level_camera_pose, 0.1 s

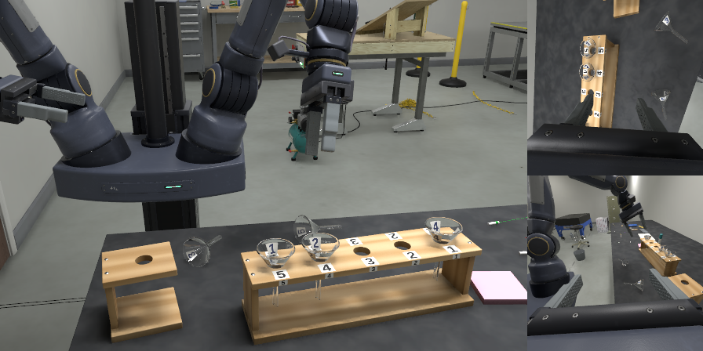R -343 219 821, 97 23 9, 10 -2 -99, 110. L 89 265 735, -10 89 -44, -22 41 88, 70. Camera 485, 0 40 92, 100 1 0
R414555455597523509510498401110 L522566434490589456478541588070

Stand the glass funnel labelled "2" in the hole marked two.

L522570423504593465500535593070
